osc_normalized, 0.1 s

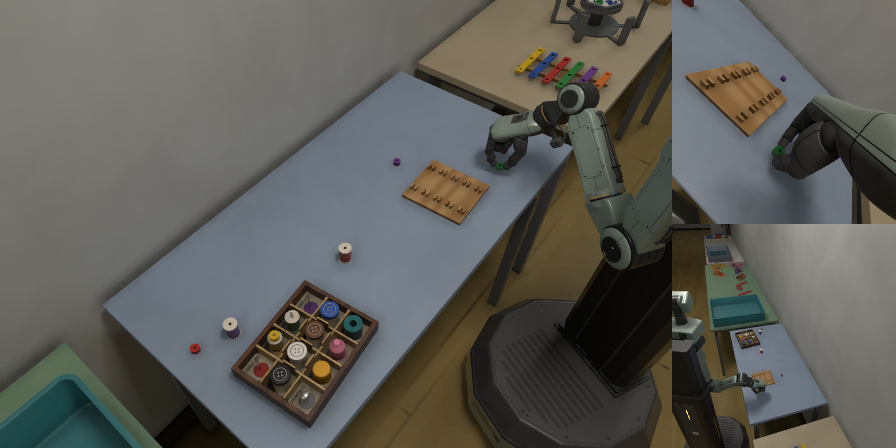R 124 -390 42, 0 0 -100, 63 -78 0, 4, tips 19 39 149, 22 72 150, 8 52 85, -13 49 76. Base. Camera 916 355 1025, -25 -59 -77, -90 43 -4

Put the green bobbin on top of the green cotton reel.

[0.137, 0.036, 0.018, -0.003, -0.001, 0.013, 1.00, 0.000, 0.000, 0.000, 0.000, 0.000, 0.000, 0.000, 0.000, 0.000, 0.000, 0.000, 0.000, 0.000, 0.000, 0.000]
